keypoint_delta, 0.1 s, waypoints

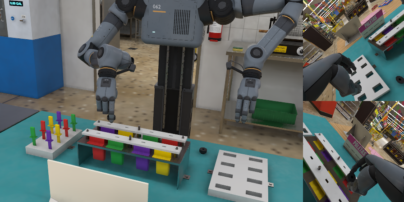R -129 441 1011, 0 100 1, -2 1 -100, 13, tips 17 26 123, 25 65 125, 6 45 64, -14 43 56. L 338 425 1026, 1 100 -1, 32 1 95, 44, tips 17 -17 124, 26 -77 125, 6 -77 125, -13 -40 67. Base. Camera 622, 1 35 94, 100 -4 0

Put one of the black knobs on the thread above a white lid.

R514495482501500486499499511t502512497i499488496m500500500r500500500 L501501500499499505497500497t500500500i500500500m500500500r500500499 B500500500
